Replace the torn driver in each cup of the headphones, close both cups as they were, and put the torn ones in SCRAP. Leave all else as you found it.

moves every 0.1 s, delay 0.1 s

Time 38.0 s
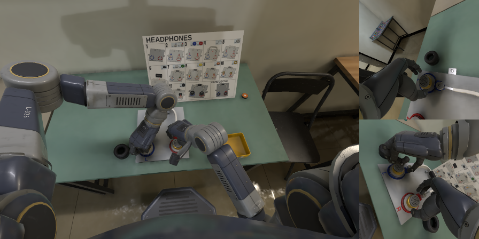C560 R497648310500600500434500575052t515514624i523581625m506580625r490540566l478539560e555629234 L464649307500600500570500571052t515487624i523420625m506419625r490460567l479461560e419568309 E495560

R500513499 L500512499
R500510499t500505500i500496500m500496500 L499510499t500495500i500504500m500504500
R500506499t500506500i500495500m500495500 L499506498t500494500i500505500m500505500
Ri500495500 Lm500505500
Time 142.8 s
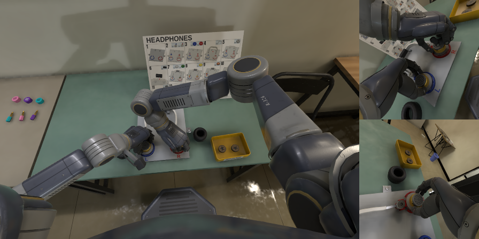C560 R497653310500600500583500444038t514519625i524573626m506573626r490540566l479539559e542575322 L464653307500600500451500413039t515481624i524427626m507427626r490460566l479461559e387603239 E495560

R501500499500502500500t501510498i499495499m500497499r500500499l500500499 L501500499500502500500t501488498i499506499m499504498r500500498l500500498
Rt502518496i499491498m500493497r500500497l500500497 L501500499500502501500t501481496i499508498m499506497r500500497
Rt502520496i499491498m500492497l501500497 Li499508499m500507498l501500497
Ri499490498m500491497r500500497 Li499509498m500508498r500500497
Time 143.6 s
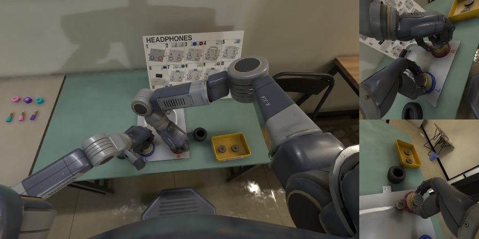C560 R497653310500600500581500441035t514521624i524572625m507572625r490540560l479539555e542575322 L464653307500600500447500415036t515479624i523428625m506429625r491460560l479461554e386601240 E495560

R501501500500534501500i498490498m499490497r500501497l500501498e522509499 L501502497500535500500r500499497l500499498
R501501500500538501500t502521495l500501498 L501501499500538500500i499510498l500499498
R501501500500534500500 L501501500499534500500
R501501500500530500500i499489498r500501499l500501499e523507497 L500501500500530500500r499499499l500499499e501446550
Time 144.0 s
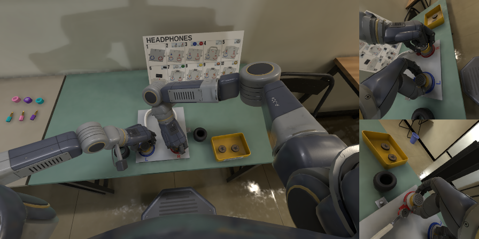C560 R497653310500600500541500409035t515522624i524572625m506572625r490541557l478541552e553580321 L464653307499600500412499453035t515479624i523428625m506429625r491459557l479460552e377575262 E495560

R500501500500529500500 L500501501500529500500e505474530
R500501499500532500500 L500502501500532500500e506513508
R501501499500537500500r499501499l500501499 L500501499500537499500t501480495r500499499l500499499e508532501
R501501499501541500500 L501501498500542499500
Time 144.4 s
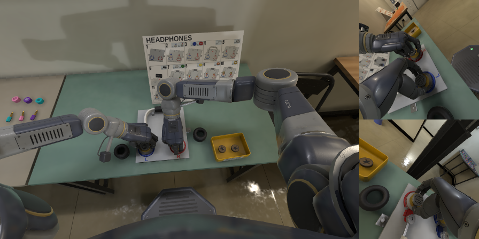C560 R497653310500600500493500400035t514522624i524572626m506572625r490542557l478542551e565582319 L464653307500600500400500499035t515479624i524428625m506429625r490458556l478459551e379574269 E495560

R501501499501547500500e546511481 L501501499500548500500
R501501500500553501500 L501501499499554500500
R501502500500556501500e549509471 L501501499499557500500e534501548
R501501500501556500500 L501501499500556500500
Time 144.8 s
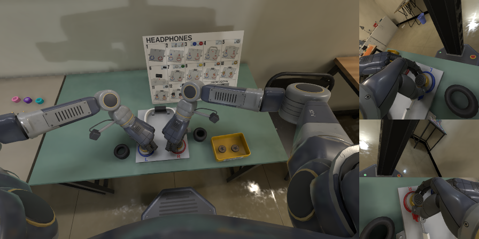C560 R497653310500600499426500433035t515522624i524572626m506572625r490542556l478542551e585587309 L464653307500600500427500569035t515479624i524428625m506429625r490458556l478458550e389577285 E495560

R501501500501551500500 L501501499500552500500e538494541
R501502499501546500500e526513470 L500501498500547501500
R501502499501544500500e518524467 L500501498500545501500
R501502499501543500500 L500501499500544501500
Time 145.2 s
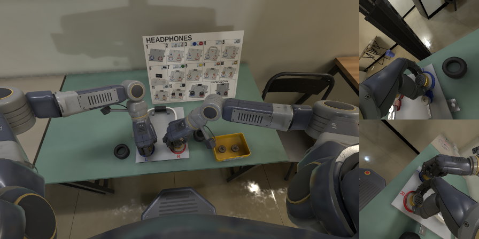C560 R497653310500600500400500499035t514522624i524572626m506572625r490542556l478542551e597592296 L464653307500600501491499600035t515479624i524428625m506429625r490458556l478458550e404574300 E495560

R501502498501543500500e501542458 L500501499500544500500e533489521
R500502498500545499500 L500501499500545500500e534484521
R500502499500547499500 L500501499500548501500
R500501500501540499500t502511498i499494499m500494499 L500501499500540501500t500489498i499506499m500505499e526492512
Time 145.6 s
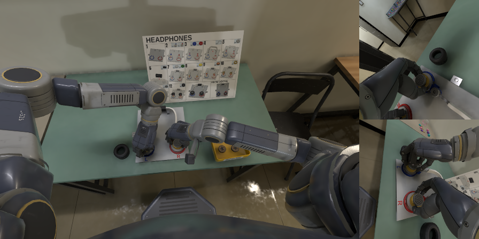C560 R497653310500600499421500561035t514522624i524572626m506572625r490542556l478542551e593611276 L464653307501600500556500583035t515478624i524428625m506429625r490458556l478458550e417569308 E495560

R500500500501522499500t500501500i500499500m500499500 L500501499500522500500t500499500i500501500m500501500
R501500500501507499500t500499500i500501500m500501500 Lt500501500i500499500m500499500
R501501500501500499500t500498500i500503500m500503500 Lt500502500i500498500m500497500
R501500499500490500500t500497500i500504500m500504500 L500500499500490501500t500503500i500497500m500496500
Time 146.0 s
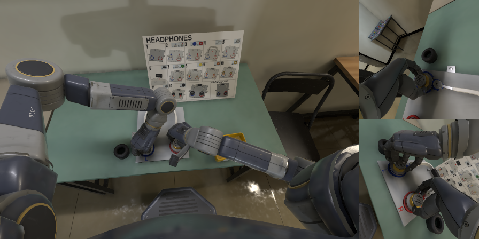C560 R497653311500600500434500575040t514519624i524574626m506574626r490542556l478542551e589617271 L464653307501600500571500571039t515480624i524426625m506426625r490458556l478458550e421567310 E495560

R500498498500470500500t500497500i500504500m500504500 L500498499500471501500i500497500e484505493
R500497499500456500500t500497500i500503500m500502500r500499502l500499501e526455545 L500496499500457500500t500502500i500498500m500498500r500501502l500501501
R500496500500454500500r500499504l500499502 L499497499500454500500r500503503l501503503
R499496499500456500500t501500500l501498505 L499498499500456500500r500501506l500501504e469507482
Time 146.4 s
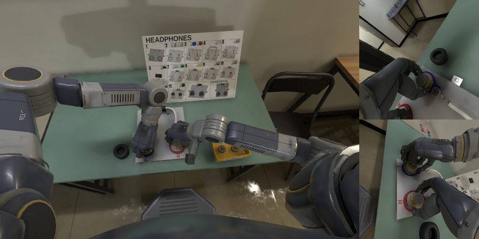C560 R497653310501600499405501530046t514516624i524578626m506578626r490541558l478541552e597600287 L464652307500600500523500597045t515483624i524423625m506423625r490459558l478459552e411571305 E495560

R499497499500457501500i499500500r500499506l501499503e496458542 L499498499500457499500r500501504l501502504
R499498500500457501500l501499505 L499498499500457499500r500500503l501501505
R499498500500456501500r500499505 L499499498500457500500r500500502e467508472
R499499498500451501500r500500502l501499503 L500500498500453500500r500500502l500499503e466505468
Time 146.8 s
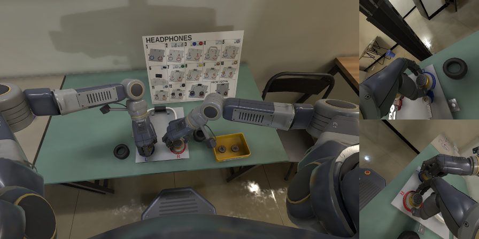C560 R497652311501600500406501466046t515516624i523578626m506578626r490540564l479540558e593587303 L464652307500600500459500591045t515483624i524423625m506423625r490460563l479461558e397573294 E495560

R500499498500446501500r500500502l500500501 L500500499500447500500r500500502l500500502
R499499498499444500500l500500501 L499499499500445500500r500500502e465502456
R499499498500445500500l500500501 L499499499500445500500r500500502
R500500499500449500500e452490522 L500500499501450500500e476493463
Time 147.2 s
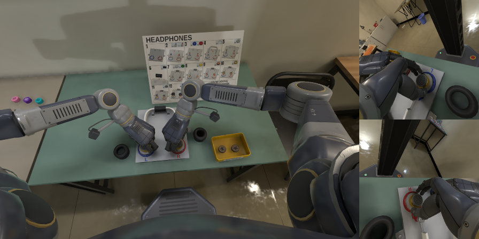C560 R497652310500600500460500408046t515516624i523578626m506578626r490540566l478539559e575585314 L464652307500600500406500533045t515483624i524423625m506423625r490460565l479461560e383574276 E495560

R501500499500455500500 L501500499501455500500
R501500499500459500500e460490512 L501499499500459500500
R501500499500464500500 L502500499500464500500e492494485
R501501500500468500500 L502500498500468500500e494516476
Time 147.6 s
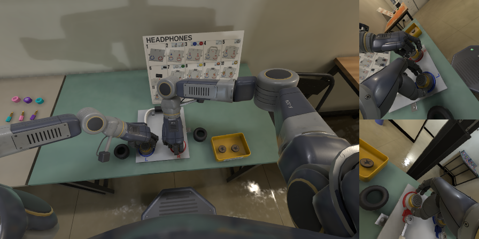C560 R497652310500600500522500402046t515516624i523578626m506578626r490540566l479539560e558580320 L464652307499600500404499472045t515483624i524423625m506423625r490460566l479461560e377569267 E495560

R501501499500469500500 L502500498500469499500e499542461
R501501499501466500500 L501501499500466500500
R501502499501462500500e473491502 L500502500500461501500
R501502499500462500500t500503500i500496500m501496500 L500502501501460501500t500497500i500503500m500503500
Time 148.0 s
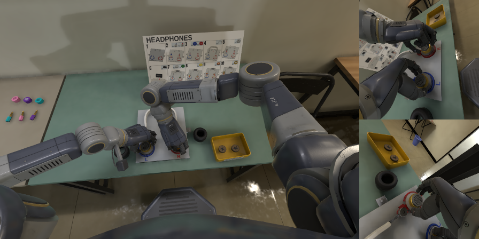C560 R497652310500600500568500426046t515516624i523578626m506578626r490540566l479539560e547577321 L464653306500600499430499428045t515483624i524423625m506423625r490460566l479461560e380592247 E495560

R501501499500474500500t500505500i500494500m501495500 L500501502501473501500t500495500i500505500m500505500
R501501499500490500500t500505500i500494500m500494500 L500500501500489501500i500505500m500505500
R501501500t499500500i500494500m500494500 Lt499496500i500505500m500505500
Rt500501500i500498500m500499500 L501501500500501501500t500497500i500502500m500502500
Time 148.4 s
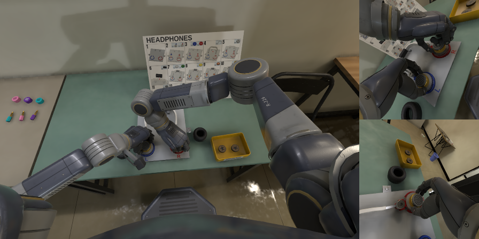C560 R497653310500600500583500444038t515519625i524572626m506572626r490540566l479539560e542576322 L464653307500600500450500413038t515480624i524427626m506427626r490460566l479461560e387602239 E495560

R500500499500501500500t501509499i500496499m500497499r500500499l500500499 Lt501489498i499504499m500504498r500500498l500499498
R500500499500504500500t502517496i499493498m500494497r500500497l501500497 L500501498500504500500t502480495i499507498m500507497r500500497l501500497
R501501500500517500500t502522494i499490497m499490496e509502500 L500501498500518500500t502479495i499508498m500508497r500500497l501500497
R501501500500533500500t502520495r500500497l501501497 L501502498500533500500t501480495i499510498m500510497r500500497l501500497e472450540
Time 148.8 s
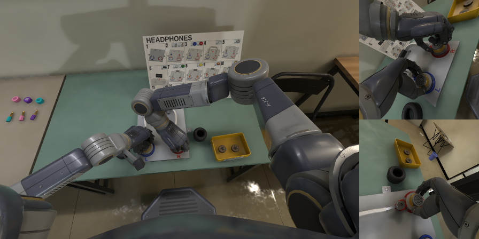C560 R497653311500600500576500435036t515521624i524572625m506572625r490540564l479539557e544577322 L464653307500600500440500420036t516478624i524427625m506427625r490460563l479461557e383598243 E495560

R501501500500539500500t502520495i499488497m500490497r500500497 L501502499500539500500i499511498r500500497
R501501500500535500500r500500497l500500498e526509497 L501501500500536500500r500500497l500500498e487434558
R501501499500531500500r500500497l500500498 L501501500500531500500r500500497l500500498
R501501499501530500500 L500502500500529500500e505469535
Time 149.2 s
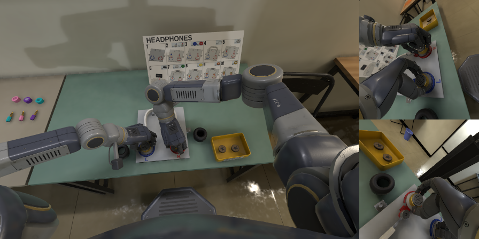C560 R497653310501600500533499406035t514521624i524571625m506572625r490540560l479540554e554581320 L464653307500600500408500461035t515478624i524428625m506428625r490460559l479461554e377571265 E495560

R501501499501532501500t503520496r500501497l500501498e530508494 L500502501500532500500r500499498l500499498e506508512
R501501499500537501500 L500501500500538500500e509533502
R501501499500541500500 L500501499500542499500
R501501500500547500500t504521495i498489498r500501498l500501498e544511482 L501502499500547500500r499499499l500499499
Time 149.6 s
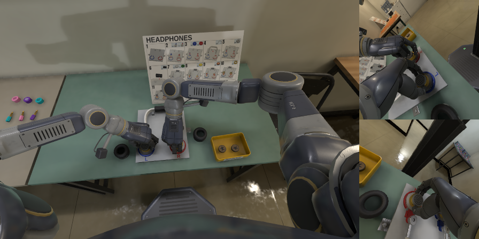C560 R497653311500600500479500402035t514520624i524571625m507571625r490541558l478541552e569584317 L464653307500600500401500514035t516478624i524428625m506428625r491459558l479460552e380577270 E495560

R502501500500552500500 L501502499500553500500
R502502499500555500500e549510470 L501501499500556500500e533498549
R502502499500556500500r500502499 L501501499500556500500m500509498r500499499l500499499
R502501499500551501500e537503472 L501501499500552500500e538493542
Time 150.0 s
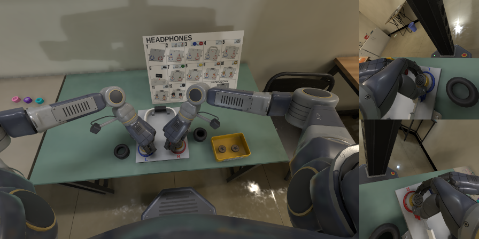C560 R497653310501600500415501447035t515521624i524571625m507571625r490542556l478542551e589588305 L464653307500600501441500581035t516478624i524428625m506428625r490458557l478459551e393577289 E495560

R502501499501545500500 L501501499499546501500
R501502499501541500500 L501501499500542501500
R501502498500540500500e513520473 L500502499500541500500e531493524
R501502497500540500500 L500502499500541500500e531488523
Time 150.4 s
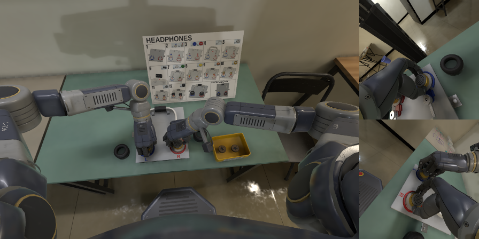C560 R497653310500600500400500509035t515521624i524572626m506572625r490543556l478542551e598591295 L464653307501600500502500600035t516478624i524428625m506428625r490458556l478458551e406574301 E495560

R501502498500541500500 L501501499500542500500e531485521
R500502498501545499500 L501501499500545500500
R500501499501546499500 L500502499500546500500e530488515
R500500500501531500500 L500501499500531500500
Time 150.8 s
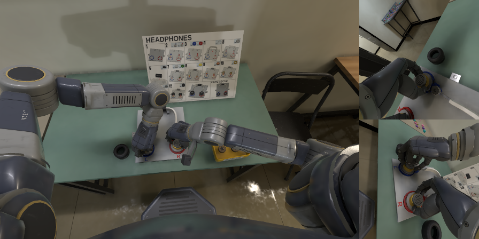C560 R497653310500600500426500567035t515521624i524571626m506571625r490543556l478542551e592612276 L464653307501600500562500578035t516478624i524428625m506428625r490458556l478458551e418568309 E495560

R500501500501512500500
R500501499500503499500
L500502499500501500500
hold
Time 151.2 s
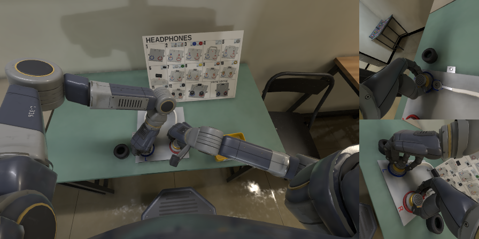C560 R497653310500600500434500575035t516521624i524571626m506571625r490543556l478542551e590615273 L464653307500600500570500571035t516478624i524428625m506428625r490458556l478458551e421567310 E495560

R500501499t502517497i498490498m500492498 Lt499484497i499508499m500508498r500499500
Rt501506499i499496499m500497499 L500501499t500494499i500503499m500503499
Rt500499500i500501500m500501500 L500501499500501500500t500501500i500499500m500499500r500501500
Rt500498500i500502500m500502500 L500501499500500500500t500502500i500498500m500498500r500501500
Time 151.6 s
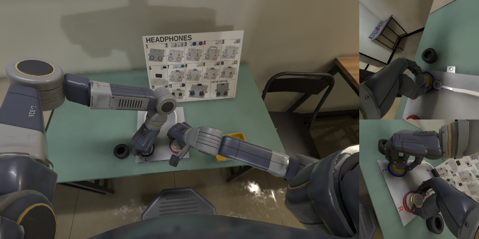C560 R497653311500600500434500575038t515519624i524572625m507572625r490543556l478542551e590616273 L464653307500600500571500571037t516480624i524427625m506427625r490458556l478458551e421567310 E495560

R500500499500497500500t500498500i500503500m500503500 L500500499500497500500t500503500i500497500m500497500
R500499499500481499500t500497500i500504500m500504500 L500499499500481500500t500503500i500497500m500497500
R500498498501462499500 L500497499500463500500e479509490
R500497499500454500500t500499500i500503500r500499502l500499501 L500497499500455500500t499501500m500498500r500500503l500502504
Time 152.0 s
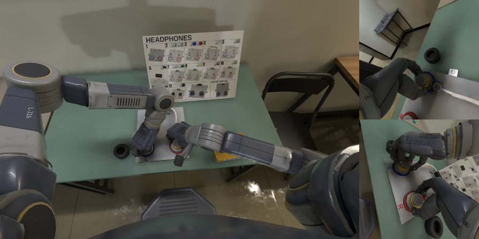C560 R497653310501600500416501554045t515516624i524576626m507576625r490543556l478542551e595607281 L464653307500600500548500588044t516483624i524424625m506424625r490458556l478458551e416569308 E495560

R500496500500455501500i500501500m500501500r500498506l501498506e513443550 L499497500500456500500t499501500i499499500r500501503l500501503e470507484
R499495500500458501500r500499504l500499504e501450544 L499498499500458500500r500501507l501502506
R499497499500459501500r500497504l500499503e491464536 L499498498501459500500l501500503
R499498500500459501500r500498504l501498503 L500499498501459500500l500500503
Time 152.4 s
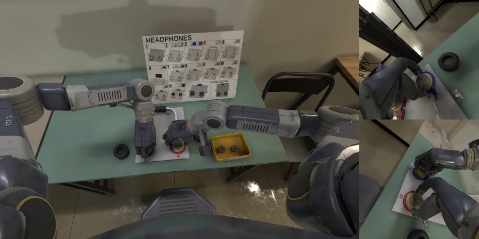C560 R497652310501600500400501492046t515516624i524577626m507577625r490541561l478540555e597586300 L464652307500600500485500599046t515484624i524423625m506423625r490460563l479460556e403572299 E495560

R499499499500456501500 L500499499500457500500r500500502l500500502e468506472
R500499498500450500500l501499502 L500499499500451499500r500500502
R500499498499446500500r500500502l500500501 L499500499500447500500r500500502e463504458
R499499498499444500500 L499500499500445500500l500500501e466500456
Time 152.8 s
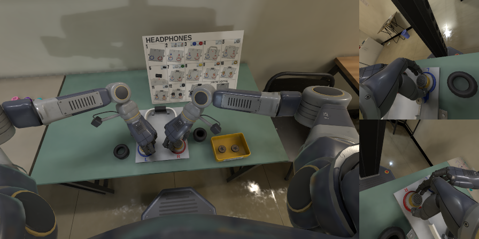C560 R497652310501600500431501428046t515516624i524577626m507577625r490539565l479538558e584584310 L464652307500600500423500564046t515484624i523423625m506423625r490460565l478460558e388575284 E495560

R499499499500445501500r500501501l500501501 L500500498500446500500
R500500499500451501500e453492519 L500499499501451500500e478493464
R501500499500456500500l500501501 L501499499501456500500l501501501
R502500499500460500500 L501500499500461500500
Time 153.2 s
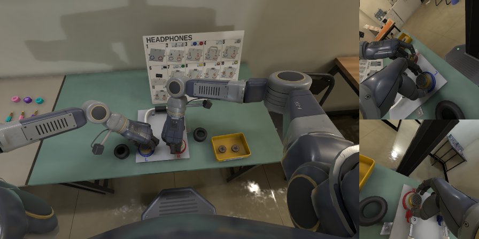C560 R497652310500600500499500400046t515516624i524577626m507577625r490540566l479539559e564581319 L464652307499600500400499494046t515484624i523423625m506423625r490459566l478461559e379571269 E495560

R501500499500465500500e466491508 L502500499500465499500e493502481
R501501499501468500500 L502500499500467499500e495523471
R501501499501468500500 L501500498500467500500
R501501499500464500500 L500502499500464501500
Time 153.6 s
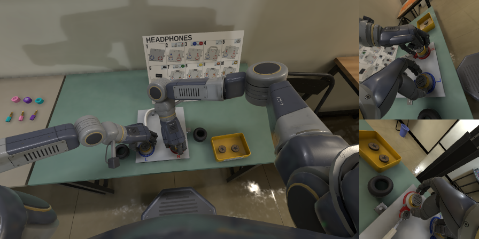C560 R497652310500600500548500412046t515516624i524577626m507577625r490540566l479539560e551577321 L464652306500600499416500446046t515484624i523423625m506423625r490460566l479461560e376579256 E495560

R501502499500460500500e469489502 L501502500501460501500
R501502499500465500500t500505500i500495500m500495500 L501501501501464501500t500495500i500505500m500505500
R501501499500481500500 L500500501501479501500
R501501500t500505500i500494500m500495500 L500501501i500505500m500505500
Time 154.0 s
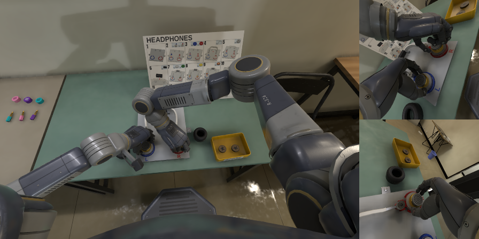C560 R497653311500600499583500444039t515519624i524574626m507574625r490540566l479539560e542574322 L464653307500600500450500414039t516481624i524426625m506426625r490460566l479461560e386602240 E495560

Rt500499500i500494500m500498500 Lt499501500i501500500m500505500
R501500500501501500500t500501500i500498500m500499500 L500501500500502500500t500498500i500501500m500501500
Rt500510498i499496499m500496499r500500499l500500499 Lt500489498i499504499m500503498r500500498l500499498
R500500499500509500500t501518496i499493498m500493498r500500497l500500497 L500501498500508500500t501484497i499507499m500505498r500500497l500500497
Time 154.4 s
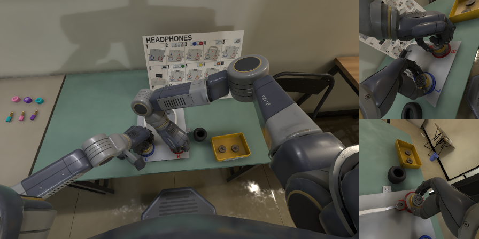C560 R497653310500600500583500444037t515519624i524571626m506572625r490540565l479539559e542574322 L464653307500600500449500414037t515480624i524427625m506428625r490460566l479461559e386601240 E495560

R500501499500526500500t501518496i499492498m500492498l501500497 L501501498499526500500l501500497e478463530
R501501499500537500500t502518496i499491498m499491497r500500497 L501501498499538500500i499508498m500507498r500500497l501500497
R501501500500536500500i498490498r500500497l501501498e525509498 L501501500500536500500t501485497i499509498m500508498r500500497
R501501500500531501500t503519496i498489498m500490497l500500498 L501501500500531500500t501483496i499510498m500509497r500500497l500500498
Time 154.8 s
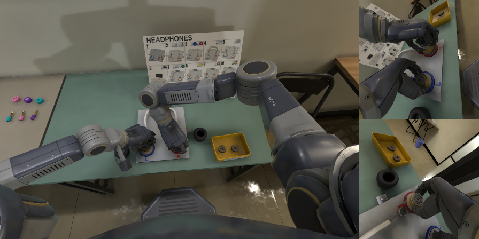C560 R497653310501600500549499413035t514522624i524572625m506572625r491540562l479540556e550578321 L464653307500600500417499445035t516479624i524428625m506428625r490460561l479461555e377580257 E495560

R501501500500529501500r499500497l500500498 L501501499500529500500t501481495i499510498r500500497l500500498e502451546
R501501499500529500500m500490497l500500498 L500501500500528500500l500500498e506480527
R501501499500529500500r500501497l500501498 L500501500500528500500m500509498r500499497l500499498e505514505
R501501499500529500500 L501500499500529499500l500499498e506531497
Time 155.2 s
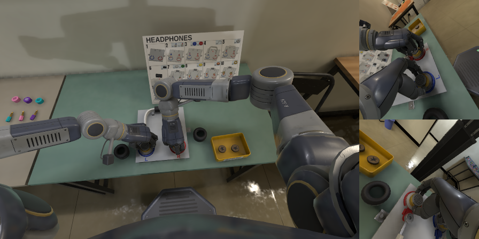C560 R497653310500600500508500400035t515521624i524571626m506572625r490540558l479540553e561581320 L464653307499600500401499484035t516478624i524428625m506429625r491460558l479460553e378570269 E495560

R501501499501534500500e532505491 L501501498500535499500
R501502500501541500500r499501499l500501498 L501501498500543500500t500481496r499499499l500499499
R501502500500546501500e544510480 L501501499500547501500
R502501500500547501500 L501501499500547500500
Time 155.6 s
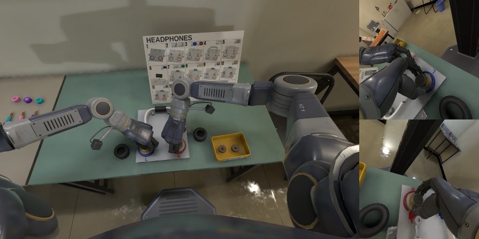C560 R497653310500600500451500413035t515521624i524571626m506571625r490542557l478541551e577584314 L464653307500600501410500543035t516478624i524428625m506429625r490458557l478459551e384577278 E495560

R501501500500544500500i498489497r500501499 L501500499499544500500r500499499l500499500e528500538
R501501499500540500500 L501501498499540501500
R501501499501536500500e526500482 L500501498500536501500e526495530
R501501500501531500500 L500501498500531500500
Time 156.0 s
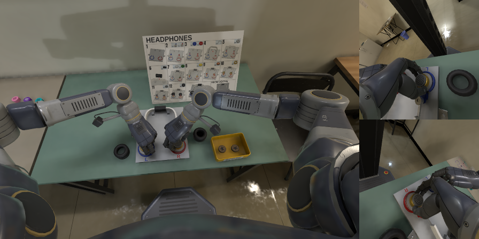C560 R497653310500600500410500456035t512522624i524571625m506572625r490542556l478542551e591586305 L464653307500600500450500586035t518479624i524428625m506430625r490458556l478458551e395576292 E495560

R500501500501526500500t507520496 L499501498500526500500
R500501500501522500500e511498492 L499501499500522500500
R501501500500515500500 L499501499500514501500t496480495m500507498r500499500
L499501499500506501500
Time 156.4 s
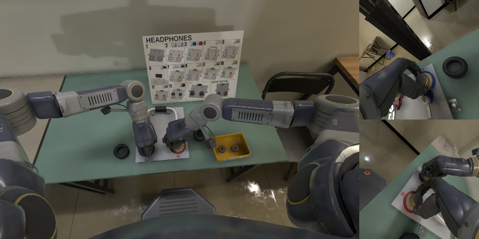C560 R497653310500600500401500486034t511522624i524571625m506571625r490542556l478542551e596586301 L464653307501600500479500598035t521479624i524428625m506430625r490457556l478458551e401575298 E495560

Rt511519496i498488498r500501500 Lt492481495
hold
Rt511518496i498489498m500492498 L500501499t494483496i499508499m501507498
Rt505508499i499495499m500496499 Lt497492498i500504499m501503499
Rt499500500i499500500m500501500r500499500 Lt501500500i500499500m499500500
Rt500498500i499502500m500502500 Lt501502500i500498500m500499500
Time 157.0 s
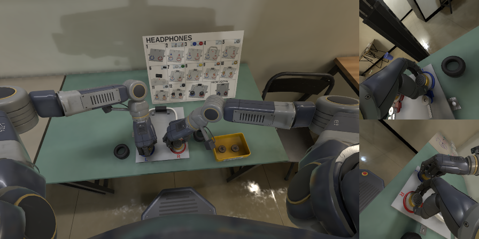C560 R497653310500600499401500487035t510521624i525572626m506572625r490543556l478542551e596586301 L464653307500600500480500598036t520479624i524428625m505429625r490457556l478458551e402575298 E495560

Rt500497500i499503500m500503500 Lt500503500i500497500m500497500
Rt501496500i500503500m500503500 Lt499504500i500496500m500496500
R500500499t502496500i500503499m500504500r500499502l500499501
Rt503497500m500502500r500499504l501498505 Lt498501500m500497500r500502502l500501502
